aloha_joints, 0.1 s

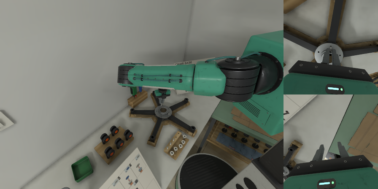R joints 73 47 -107 115 -115 69 102, 452 -207 167, 0 0 -100, -45 -89 0, 47. L joints 75 47 -115 100 67 -57 58, 526 269 114, 5 1 -100, -9 -100 -1, 10. Torso joints 808. Base. Camera -168 610 852, 74 -19 -65, -30 -95 -5
[1.315, 0.818, -2.005, 1.751, 1.177, -0.989, 1.015, 0.09, 1.268, 0.828, -1.873, 2.014, -2.008, 1.206, 1.773, 0.43, 0.808, 0.000, 0.000, 0.000]

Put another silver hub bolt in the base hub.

[1.310, 0.815, -2.006, 1.746, 1.175, -0.986, 1.014, 0.00, 1.268, 0.828, -1.873, 2.014, -2.008, 1.206, 1.773, 0.43, 0.808, 0.000, 0.000, 0.000]
